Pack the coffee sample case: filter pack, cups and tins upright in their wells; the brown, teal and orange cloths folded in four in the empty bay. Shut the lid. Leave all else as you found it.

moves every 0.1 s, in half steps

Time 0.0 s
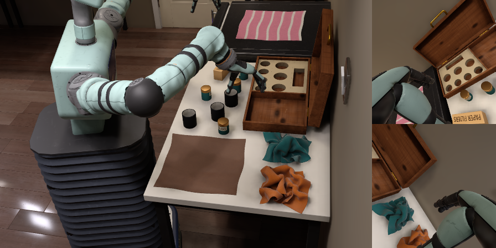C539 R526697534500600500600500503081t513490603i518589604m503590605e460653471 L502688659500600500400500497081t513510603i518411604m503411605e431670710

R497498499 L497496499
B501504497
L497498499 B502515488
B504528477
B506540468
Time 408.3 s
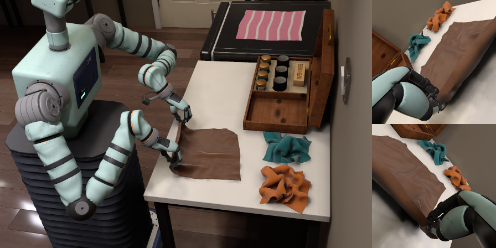C539 R465755523500600500599500489000t511541602i518544604m502544604e398749478 L473755576500600501405500531000t512466603i518455605m504456604e458732655

R531456491499492498500 L521458494t504474486
R531456491500492500500i498483491 L521456494499498498500
R531454491500494500500 L519456493499498498500
R531454491500494500500 L520456494500496500500
R531456491500492500500 L520456494
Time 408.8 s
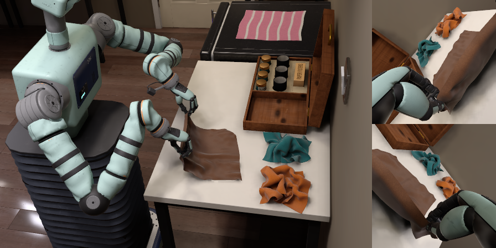C539 R474744521500600500600500496000t511541602i518544604m503545604e409743477 L479744574500600500404500529000t512465603i518455605m504456604e465724651

R531456491499492498500 L520456494500498500500
R531454491499492498500 L520454494500498500500
R529454492500492500500 L517454494498496501500
R529454492500492500500 L512456492
R526454489500490500500 L505454488500496500500
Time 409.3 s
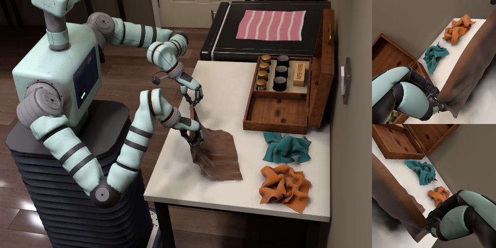C539 R484732518499600500600501504000t511541602i518543604m503545604e420734475 L484732572499600500404499526000t512465603i518455605m504456604e471714648

R522454486501486497500 L498454483500494500500
R520456485501480497500 L490456480500492500500
R516458487500478500500 L482458478500492500500
R514460488500478500500e518480500 L477460476500492500500e523422470
R512464487500478500500e516484501 L473464478500492500500e518418470
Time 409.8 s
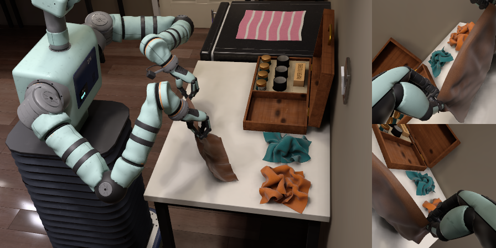C539 R489721514500600500597500523000t511541602i518543604m503545604e425727473 L481721566500600500402500519000t512465603i518455605m504456604e478696641

R509466486499478498500e513484500 L473464478500490500500e513418469
R509464486499480498500e513482498 L470464477500490500500e505418466
R508464489500480500500e515478499 L470464477500492500500e501418466
R508466489500480500500e515478499 L470464477501492502500e496424466
R509466486500480500500e515478499 L472464476499492503500e491434464
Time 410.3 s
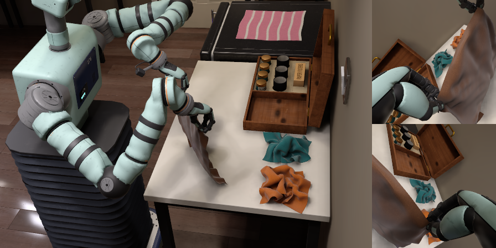C539 R492712510500600500591500542000t511541602i518543604m503545604e429721472 L473712559500600500400500510000t512465603i518455605m504456604e479672631

R509464486500478500500e516476501 L472464476498492501500e487434466
R508466489500478500500 L471466479500492500500e483432466
R508466489500480500500 L471466479500492500500e476430467
R508466489499482498500 L473466478500492500500e476442467
R506470490499484498500 L477468481500492500500e478454471
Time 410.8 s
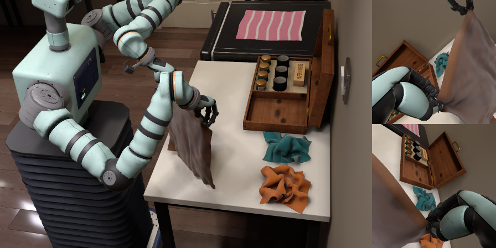C539 R495703506500600500581500559000t511541602i518543604m503544604e433714471 L466704552500600500400500502000t512465603i518455605m504456604e473652621

R505478493500486500500 L482476487e484468481
R504484498500492500500 L488486495500498500500e490482489
R501492502 L494494501
hold
hold
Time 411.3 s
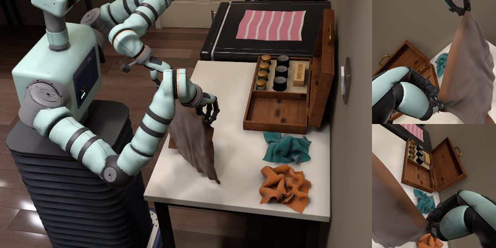C539 R496701505500600500578500563000t511541602i518543604m503544604e434711471 L464701551500600500400500500000t512465603i518455605m504456604e470646618

hold
hold
hold
hold
hold
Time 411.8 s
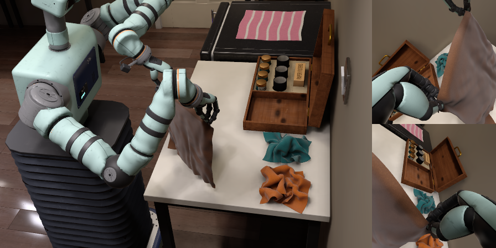C539 R496701505500600500578500563000t511541602i518543604m503544604e434711471 L464701551500600500400500500000t512465603i518455605m504456604e470646618

hold
hold
hold
hold
hold
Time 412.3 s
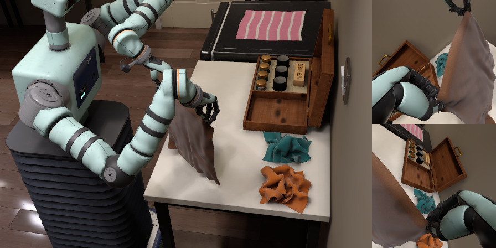C539 R496701505500600500578500563000t511541602i518543604m503544604e434711471 L464701551500600500400500500000t512465603i518455605m504456604e470646618

hold
hold
R499504503 L500506504
R503514505 L504514507
R507524510 L509522509
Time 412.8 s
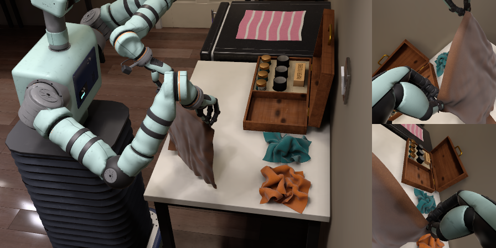C539 R496703506500600500578500563000t511541602i518543604m503544604e434712472 L465703551500600500400500500000t512465603i518455605m504456604e471648618

R509530513 L513530512
R513532516 L516534514
R515532517 L517534516
R518530518e508526534 L517534516
R518530518e509526536 L518532518
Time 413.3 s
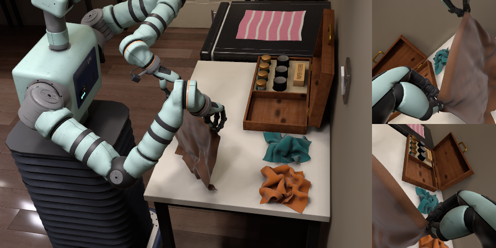C539 R501713510500600500578500563000t511541602i518543604m503544604e435719478 L470713554499600500400499500000t512465603i518455605m504456604e475656621

R518530518 L519530519
R520528517 L521530519
R520528517 L520530517e514546522
R521530519 L518530518
R521528519 L521528519
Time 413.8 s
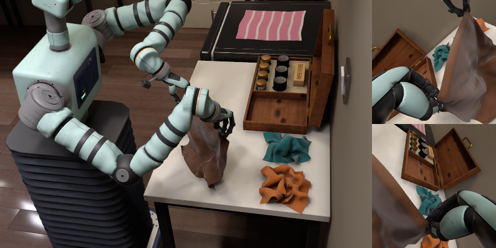C539 R507722514500600500578500563000t511541602i518543604m503544604e436724486 L476722558499600500400499500000t512465603i518455605m504456604e478666627

R521526519 L523528519
R523524519 L523526519
R524522521 L524522521
R524520521 L525520523
R527518522 L525520523
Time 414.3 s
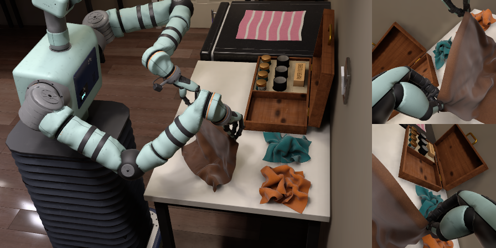C539 R515730520500600500578500563000t511541602i518543604m503544604e438725492 L484730564499600500400499500000t512465603i518455605m504456604e479675635

R527518522 L527520522
R527518522 L526520520
R526518520 L527520522
R526518520 L527520522
R527518522499498498500 L527518522
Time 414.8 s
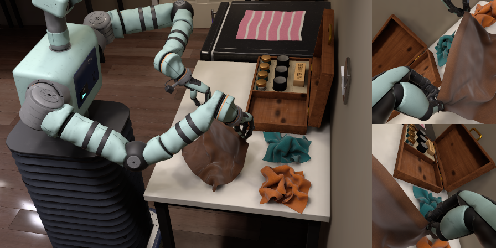C539 R523736525499600500578500563000t511541602i518543604m503544604e442723498 L492736569499600500400499500000t512465603i518455605m504456604e479682643

R526518520e514478511 L527518522e494532528
R524520521e514476509 L526520520
R523518519e514476511 L526520520
R519518515e512480505 L519520515
R511518508e508490503 L509518509
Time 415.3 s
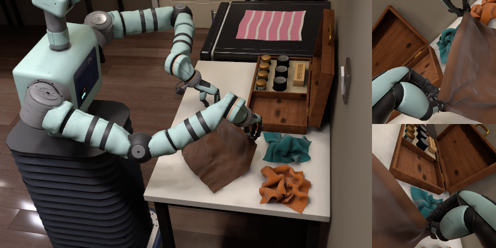C539 R531743531500600499577501563000t511541602i518543604m503544604e445717501 L500743575499600500400499500000t512465603i518455605m504455604e477689649

R490508494e496506493 L491508496
R473496482e485518480 L474496484
R472492481 L472492481
R479494486 L479494486
hold
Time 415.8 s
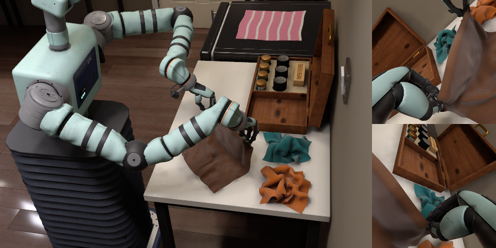C539 R526743528501600500577500563000t511541602i518543604m503544604e442721497 L495743572500600500400500500000t512465603i518455605m504455604e478689646

hold
hold
hold
hold
hold
R495496498 L495496498
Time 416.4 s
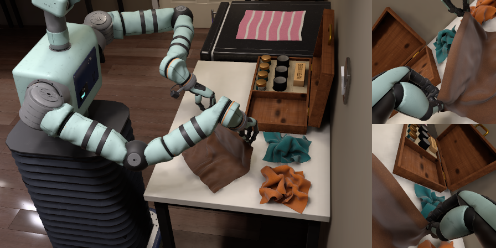C539 R526743528500600500577500563000t511541602i518543604m503544604e442721497 L495743572500600500400500500000t512465603i518455605m504455604e478689646

R495494498
hold
hold
hold
R493498495 L492498497
R486500489 L486500491
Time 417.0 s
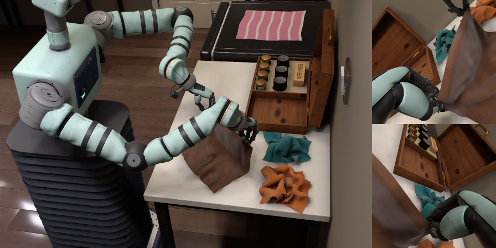C539 R526743527500600499577500563000t511541602i518543604m503544604e441722496 L494743572500600500400500500000t512465603i518455605m504455604e478689645

R478502484 L481502485
R472504481 L477504481
R469506475 L471508479
R469508475 L471510479
R468510476 L473510478498498501500
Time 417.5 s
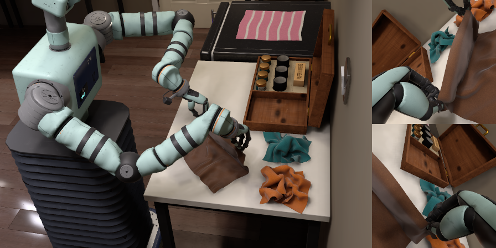C539 R519745521501600499577500563000t511541602i518543604m503544604e436727491 L488745566500600500400500500000t512465603i518455605m504455604e479690639

R469510475 L474512480
R470512477 L474514480500496500500
R471516479 L474514480500492500500
R472516481 L476514483500492500500
R475514481 L478514484500492500500
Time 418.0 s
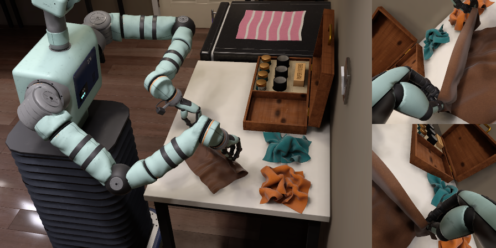C539 R511749515501600500577500563000t511541602i518543604m503544604e428733485 L482750561499600500400499494000t512465603i518455605m504456604e479692630

R481512485 L483512489500494500500
R486508491 L488506495500496500500
L495502498
hold
hold
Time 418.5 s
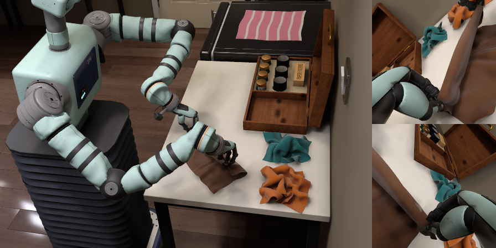C539 R508752513500600500577500563000t511541602i518543604m503544604e425735483 L480752559499600500400499491000t512465603i518455605m504455604e479692626

hold
L496496502
hold
hold
R499496503
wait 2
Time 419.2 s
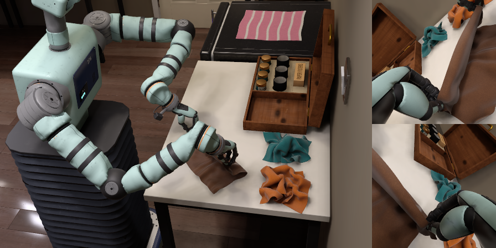C539 R508752513500600500577500563000t511541602i518543604m503544604e426735484 L479752559499600500400499491000t512465603i518455605m504456604e479692626

hold
R495500498500502500500 L496500500500502500500
R488504495 L492504497500504500500
R484508490500502500500 L487508493500508500500
R479510486500504500500 L484512490500512500500
R478512484500504500500 L484514490499512498500
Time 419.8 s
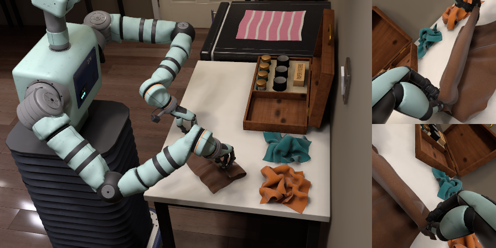C539 R505754511500600500579500561000t511541602i518543604m503544604e422737482 L477755557499600500400499497000t512465603i518455605m504455604e479695625

R477514485500504500500 L482514491499512498500
R477514485e479518498 L482514491500512500500
R478514484500504500500 L484514490500512500500
R478516484500504500500 L484514490500514500500
R479516486501504502500 L484514490498514501500
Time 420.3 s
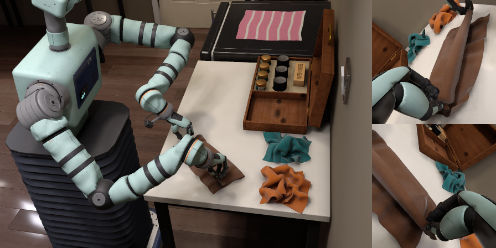C539 R499759506500600500581500559000t511541602i518543604m503544604e415742480 L473760554500600500400500509000t512465603i518455605m504455604e478700623

R483516489 L486516494498510501500
R484518490 L488518495500506500500
R487518493 L489518497500504500500
R490516494 L491516496500504500500
R491512496 L492510497500504500500
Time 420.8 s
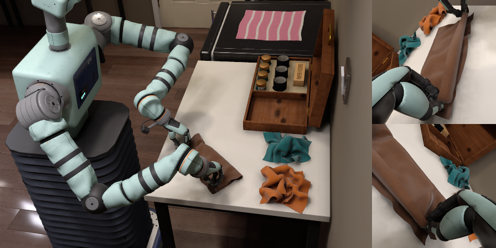C539 R496765503500600500582500558000t511541602i518543604m503544604e410744479 L471765552499600500401499516000t512465603i518455605m504455604e476704622

R494506496 L494506501
R497500499 L496502502
R498498501
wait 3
Rt505521488 Lt505475487
Rt504513493i498490495m500496498 Lt504482492i499513494m499504498
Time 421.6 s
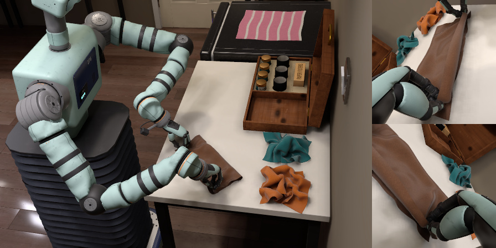C539 R495766503500600500582500558000t511541602i518543604m503544604e409745479 L470766551499600500401499517000t512465603i518455605m504455604e476705622

Rt502498500i499500499m500503500 Lt502497498i500502498m499497500
Rt502487503i500508501m500507501 Lt501507501i499494500m499493501
Rt503485503i501509501m500507501 Lt500509501i499493500m500492501
Rt503485503i501508501m501505501 Lt500510502i499493500
Rt501493501i500504501m500502501 Lt500505502i500496501m500498501
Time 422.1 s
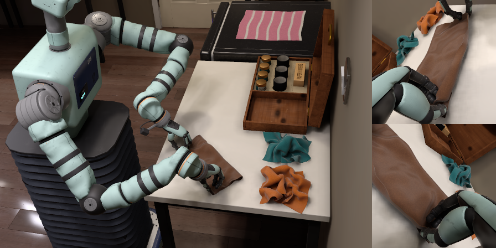C539 R495766503500600500582500558014t513526605i518553605m503553605e409745479 L470766552499600500401499517013t512473604i518448605m503447605e476705622

Rt500499500i500501500 Lt500502501i500499501
Rt500499500i500501500m500502500 Lt500503500i500497500m500497500
Rt499495500i500505500m500506500 Lt500506500i500494500m500494500
R498494501m500506499 L496494505
R500482500 L496482505
R499466503499502498500t500499500i500501500m500501500 L497468504500502500500
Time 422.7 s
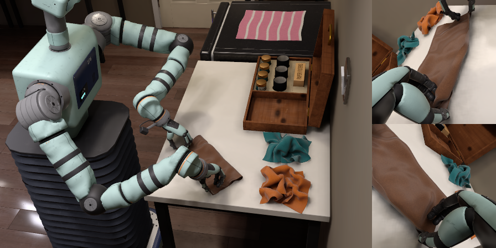C539 R495765503500600500582500558025t512521605i518558606m503558605e410744479 L470765552499600500401499517026t512480605i518441606m503442605e476704622

R497450504499510498500t500497500i500503500m500503500 L504450503500510500500
R497436504500518500500t500498500i500501500m500501500 L511436503500520500500
R497430504500526500500t500495500i500504500m500504500e520482494 L516430505500526500500
R499434503500528500500e519484497 L519436506500528500500
R499460503500518500500 L511460503497518499500
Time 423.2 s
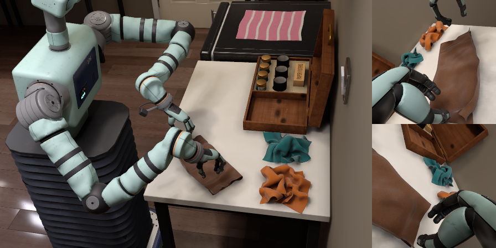C539 R495749503500600500591500542033t512517605i518562606m503562605e413740476 L473749553499600500406499535027t512480605i518441606m503441606e479694630

R498486501 L504486503
L500496500500500500500
hold
hold
hold
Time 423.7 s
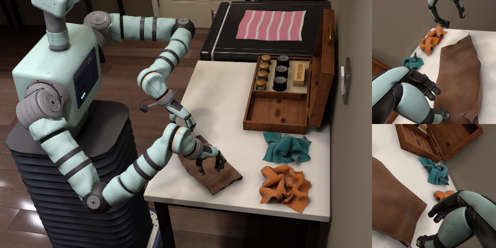C539 R495747503500600500592500539035t512515605i518563606m503563605e413740476 L474747552500600500407500537027t512480605i518441606m503441606e479693631

R497496504
L497498504
L498500505
hold
hold
hold
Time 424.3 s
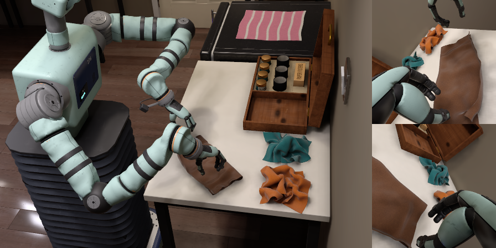C539 R495747503500600500592500539035t512515605i518563606m503563605e413740476 L474748553500600500407500537027t512480605i518441606m503441606e479694631

R495498507500504500500 L501496502500506500500
R491498514500508500500 L503498505500512500500
R489498522500512500500 L504500507500520500500
R486500530500516500500 L506500508500526500500
R484500535500520500500 L508500512500528500500
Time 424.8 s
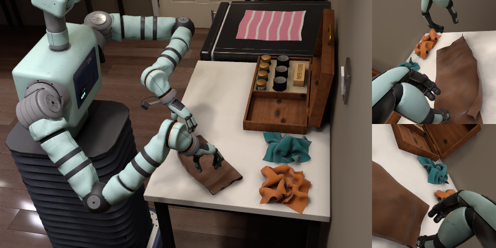C539 R493748506500600500595500532035t512515605i518563606m503563605e413741477 L475748554500600500412499548027t512480605i518441606m503441606e478695637

R484500535500520500500 L508500512498530501500
R482500534500520500500 L507502510498530501500
R482500534500520500500t500501500 L509502509500530500500
R483500533500520500500 L509500509500530500500
R483500533500520500500i500499500m500499500 L509500509497530499500
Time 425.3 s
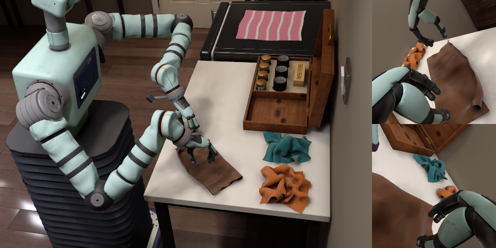C539 R489749517500600500599500511034t512516605i518563606m503563605e412745483 L478749557499600500432499573027t512480605i518441606m503441606e477696646

R483500533500520500500 L507500510497530499500
R482500534500520500500 L507502510500530500500
R482502534500520500500 L509502509500530500500
R483502533500520500500 L507502510500532500500
R483500533500520500500 L507500510501532502500
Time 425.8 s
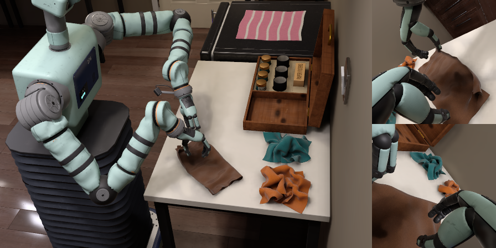C539 R484750526500600500600500492033t512516605i518562606m503562605e412749493 L481750559500600500456500590027t512480605i518441606m503441606e475694653

R482500534500520500500t500501500e505510536 L509500509500530500500
R482502534498518501500e508504525 L509500509500530500500
R482500531500518500500e509500522 L507502510500530500500
R482500531500520500500e507500523 L508500507500530500500
R481502532500520500500i500499500m500499500e507502530 L508500507500530500500
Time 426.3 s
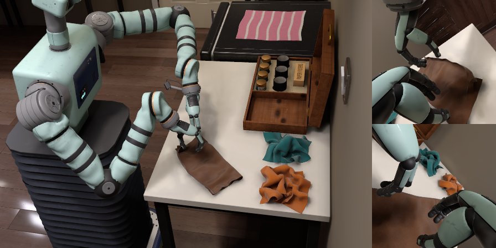C539 R480751535500600500596500473032t512517605i518562606m503562605e414751501 L484751561499600500484500599027t512480605i518441606m503441606e475692656

R482500534500520500500e500506545 L506500508500530500500
R483500533500520500500t500501500 L505500506500532500500
R483502533501520502500 L505500504499532498500
R482502531500520500500 L503502505500530500500
R484500526500520500500e491504545 L503502505500530500500
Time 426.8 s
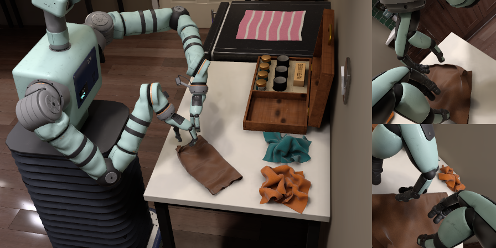C539 R476752545500600500589500454031t513518605i518561606m503561605e411754517 L486752563499600500514500599027t512480605i518441606m503441606e475693655

R487502522500518500500e497500533 L504502503500530500500
R487508522500516500500e497500524 L507508505500526500500
R485516523500512500500e497500513 L509516509500520500500
R490522516500508500500e501500488 L506522508
R495524507e508498471 L505524504
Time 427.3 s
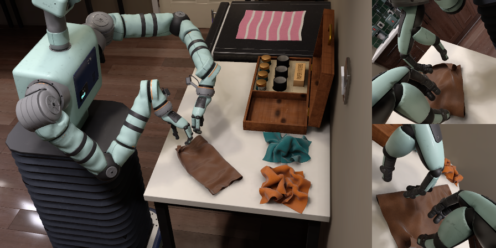C539 R473756551500600500582500443031t513518605i518561606m503561605e410754522 L488756565499600500534501594027t512480605i518441606m503441606e475698653

R496516502 L501514502
L497502499
hold
hold
R497496499
hold
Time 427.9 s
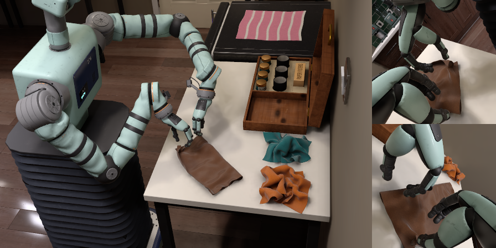C539 R473758551500600500582500443031t513518605i518561606m503561605e410754519 L488758566499600500534501594027t512480605i518441606m503441606e474700653

L498498496
R496496497 L500496496
L498496496
hold
hold
hold
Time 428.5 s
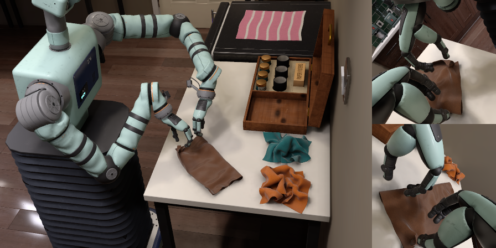C539 R473758551500600500582500443031t513518605i518561606m503561605e410754519 L489758565499600500534501594027t512480605i518441606m503441606e474700653

L497506499
L500516500
R499498498 L500526500
L500534500
L500530500
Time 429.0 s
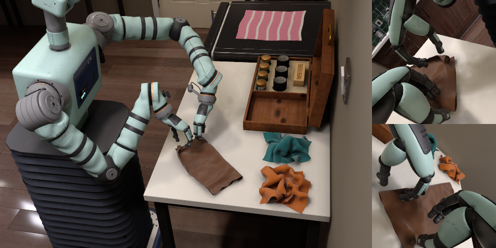C539 R473758551500600500582500443031t513518605i518561606m503561605e410754519 L489764565499600500534501594027t512480605i518441606m503441606e474703652

L500520500
L497512499
L497506499
hold
hold
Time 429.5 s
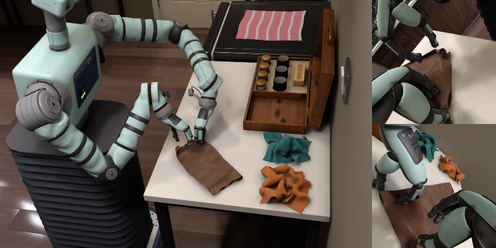C539 R473758551500600500582500443031t513518605i518561606m503561605e410754519 L489768565499600500534501594026t512480605i518441605m503442605e473706651

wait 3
Lm501499500
hold
L497502499
Li499500500m500499500
L498500501
hold
Li500499500
hold
Lm499499501
hold
hold
Lt500496499i500503500m500503500
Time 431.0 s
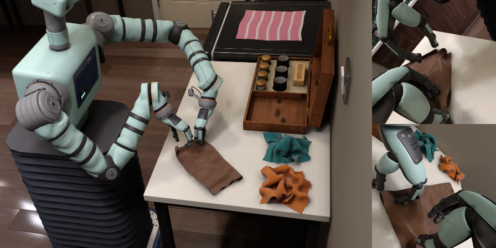C539 R473758551500600500582500443031t513518605i518561606m503561605e410754519 L489768565499600499534501594027t512480605i517441605m503441605e473706651

Lt501492498m500502499
L500502500t502484496i500508498m500504499
Lt502480494i500512497m500506498
Lt502479492i500514495m501507498
Lt502482492i499514495m501508498
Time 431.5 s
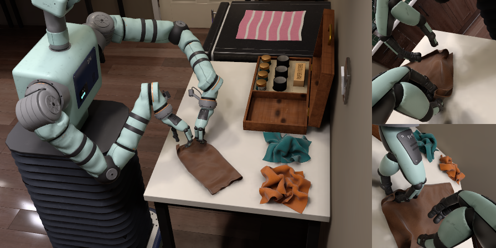C539 R473758551500600500582500443031t513518605i518561606m503561605e410754519 L489769565499600500534501594001t514463600i518451603m504448603e473706651

Lt502484492i499513495m500507498
hold
L497500499t502483492i500514495m500507498
Lt503483491i500515494
Lt503482491i500516494m501508498
Lt503481490m500508497
hold
Lt502480490i499517493m500508497
hold
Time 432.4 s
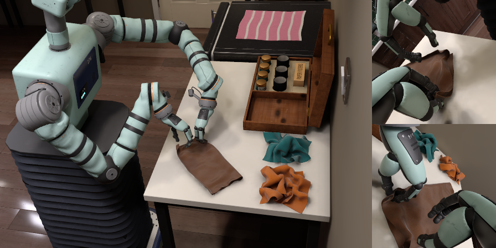C539 R473758551500600500582500443031t513518605i518561606m503561605e410754519 L489768565499600499534501594000t515463601i520451604m503451604e473706651

hold
Lt501478489m501509496
hold
hold
R496502505
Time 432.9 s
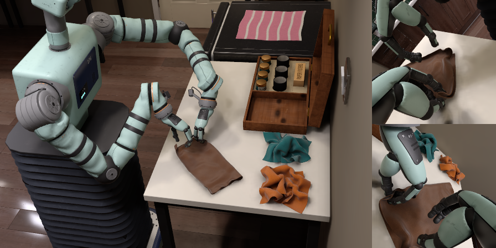C539 R473758551500600500582500443031t513518605i518561606m503561605e410754519 L489768565499600499534501594000t516463602i525453604m504451605e473706651

R496510509 Lt501478488m499510496
R494520514
R493524517
R495522512 Lt501477488
R498520505
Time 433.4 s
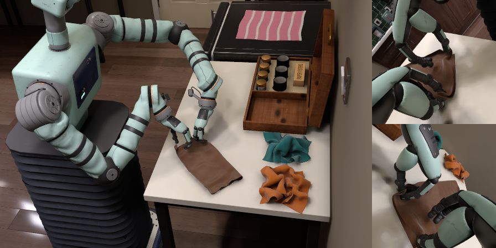C539 R472764555500600500582500443031t513518605i518561606m503561605e410754517 L489768565499600499534501594000t515463602i525453604m503452605e473706651

R500518500e512494476
R500514496
R502510495
R501506497
hold
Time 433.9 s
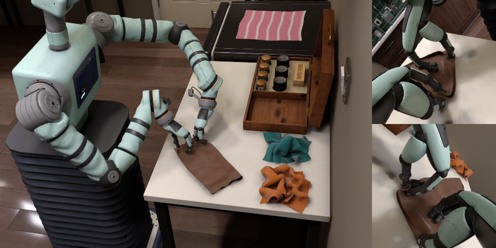C539 R472768554500600500582500443031t513518605i518561606m503561605e412753512 L489768565499600499534501594000t515463602i525453604m503452605e473706651

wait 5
R500498500
hold
R499498498
hold
hold
hold
hold
R498502501
